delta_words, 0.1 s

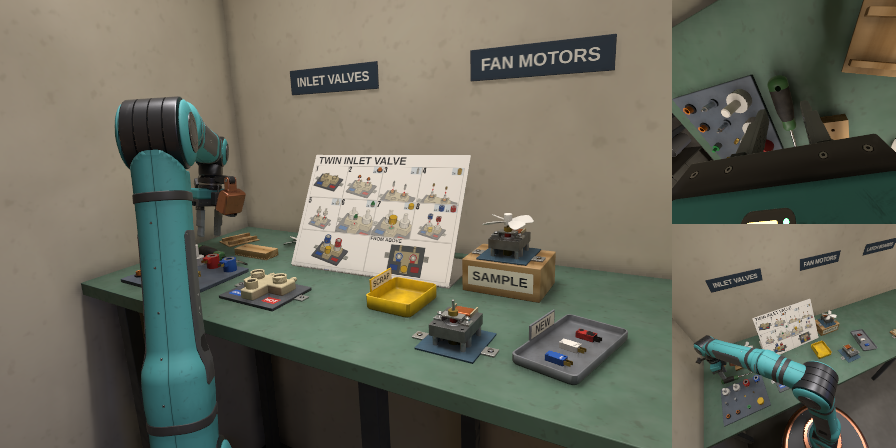R -379 340 1373, -12 98 -15, 62 19 76, 44. Camera 411, -2 24 97, 100 7 0

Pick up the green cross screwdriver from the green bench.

R left 8 down 28 near 4 tipaway 0
